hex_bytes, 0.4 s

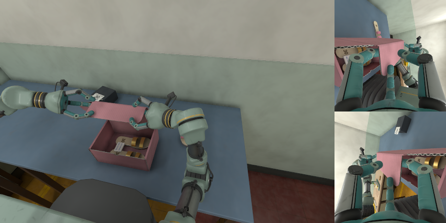R -128 423 417, -77 35 54, 16 92 -36, 47, tips 0 -28 146, 29 15 147, -29 16 148. L -321 424 462, 93 35 15, 30 -92 25, 43, tips 0 28 146, 26 -15 147, -27 -14 147. Base. Camera 721, -3 71 70, 100 4 0

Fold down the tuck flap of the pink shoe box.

8297DF7BC7CC7AD98CB0E8007EF8017E78097F18177F07F28208247BB83479E66EB7180081A7FE8008008008137FD7F4800800800
